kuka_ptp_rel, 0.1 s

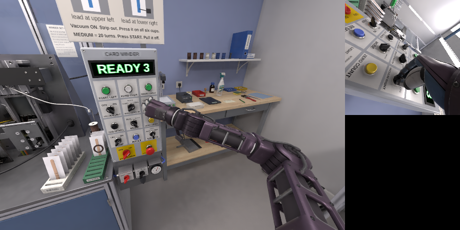R joints 81 56 -67 116 19 -24 -10, 594 -108 316, 100 0 0, 0 97 24, 3, tips 11 31 105, 17 46 105, 3 48 106, -10 41 103, -23 42 92. Torso joints 623. Base. Head -20 26. Camera 138 -35 496, 85 -31 -44, -34 -94 0

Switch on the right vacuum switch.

PTP_REL {A1 -6.83, A2 -3.45, A3 7.24, A4 0.38, A5 -4.95, A6 -0.92, A7 5.27}
GRIP(0.0)
